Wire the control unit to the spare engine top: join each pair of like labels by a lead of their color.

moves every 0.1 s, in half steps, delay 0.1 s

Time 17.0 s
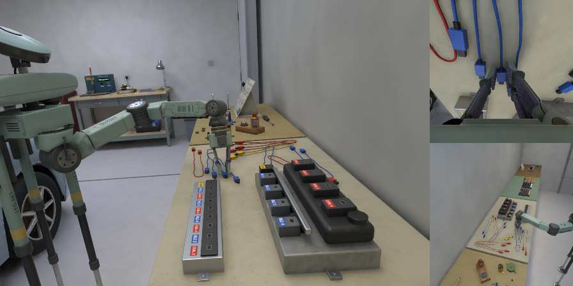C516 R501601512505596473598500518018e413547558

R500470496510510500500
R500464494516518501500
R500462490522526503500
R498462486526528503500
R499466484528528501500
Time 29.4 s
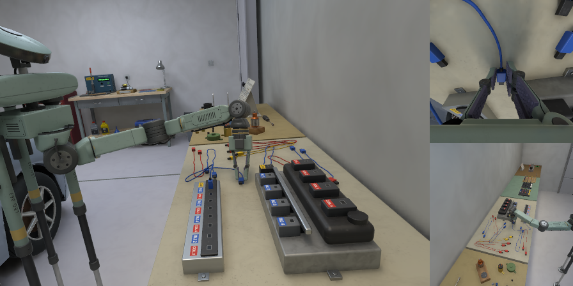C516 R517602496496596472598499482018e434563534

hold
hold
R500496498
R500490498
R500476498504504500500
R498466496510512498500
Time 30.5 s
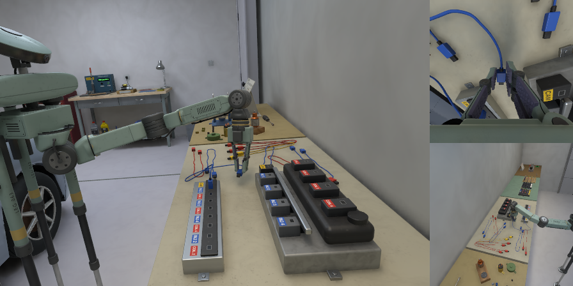C516 R517590492496599489592500460018e436553525

R495466472522532487500e502480486
R495468470520530487500e498482492
R495468466521530485500
R495470466521532485500
R493472466521532483500
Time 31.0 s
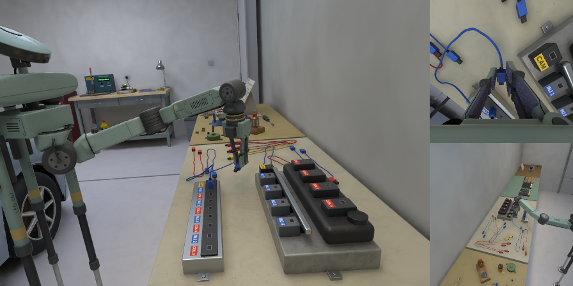C516 R516581484510599511575500434018e436547522

R495472466519530481500
R499472466517530481500
R503472468515530480500
R505474468515530478500
R509474470515530474500
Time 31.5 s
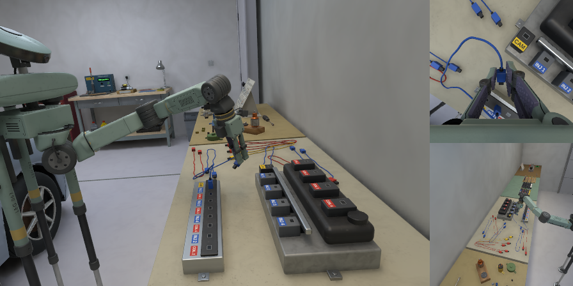C516 R516574475532593520554500416018e434541524

R513478470513528474500
R517478473511528474500
R521480475511528472500
R525482477511526470500
R527484479509526470500
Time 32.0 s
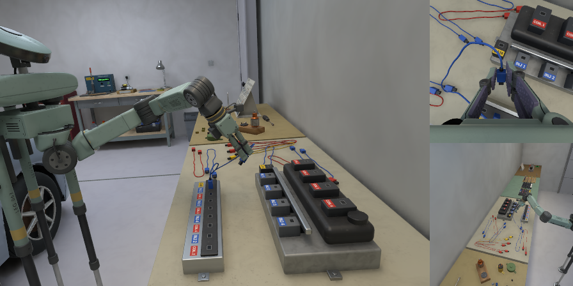C516 R520568468558579519531499405018e431539527

R529486481507526470500
R531488483507524468500
R533492483505522466500
R533494483505520466500
R535500483503518464500
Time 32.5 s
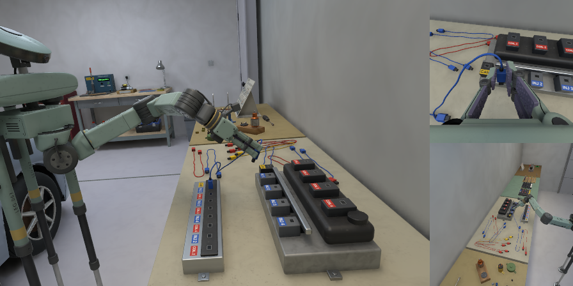C516 R528566464579561509512499401018e429541533

R533508483503516462500
R524520487501512464500
R514528492501508466500
R506524498501504476500
R500514498500502486500
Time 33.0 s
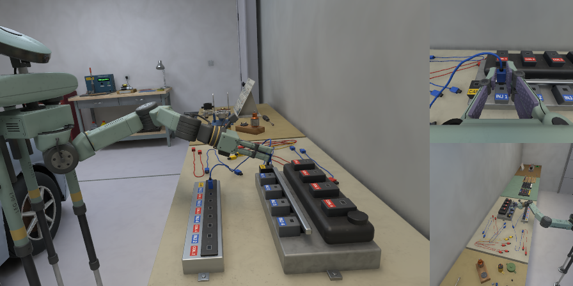C516 R534570460594533501501500400018e430549538

R498506500
hold
hold
hold
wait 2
R502508498500502498500
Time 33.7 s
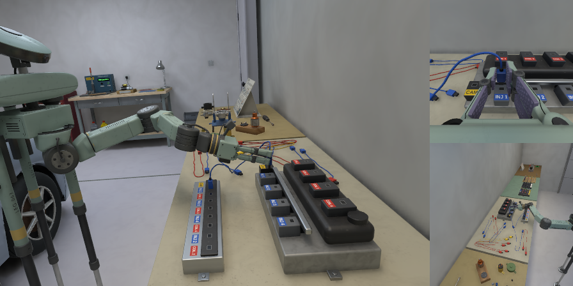C516 R534571460595530501501500400018e430550538

R502518498498502496500
R502524500
R500522500
R500516500
R500514500
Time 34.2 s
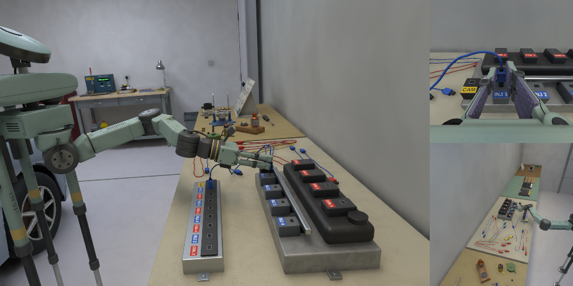C516 R534576460596528500500499400018e430554539

R502518500
R502522500
R504528502502500504500
R506540504502500508500
R508548504500498508500
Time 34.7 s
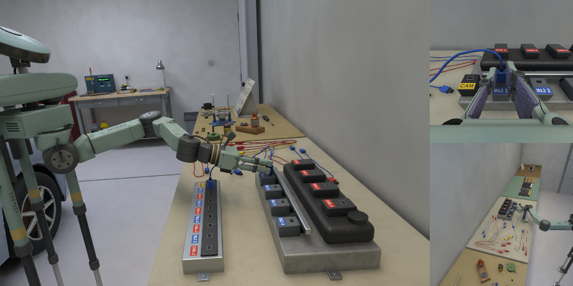C516 R534579460596528500500500400018e431557539

R510556506500498510500
R510550506e504508494
R510548504e502500496
R508534502504500510500
R506518502502500506500
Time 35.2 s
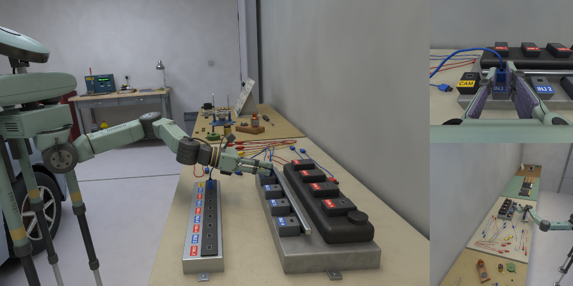C516 R534580460596528500500499400018e431557539

R504506500502500504500
R502498500502500502500
R502496500502500500500
hold
hold
R500496500500500498513
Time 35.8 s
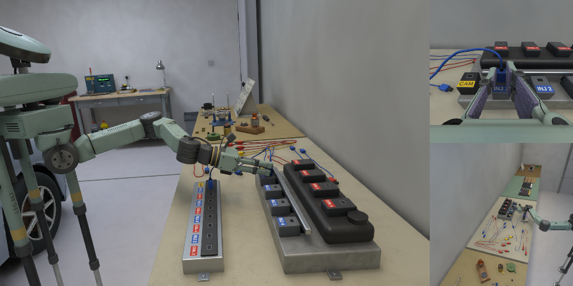C516 R534580460596529500500499400018e431557539

hold
hold
hold
hold
R494498500
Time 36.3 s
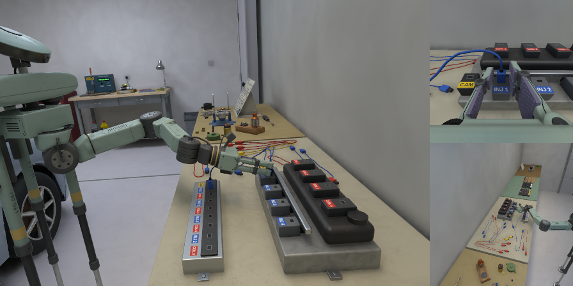C516 R534580460596528500500499400031e431557539

R484494499500498502500
R470486499500492506500
R460478497500484512500e503466482
R458466497499476518500
R462456495497470522500
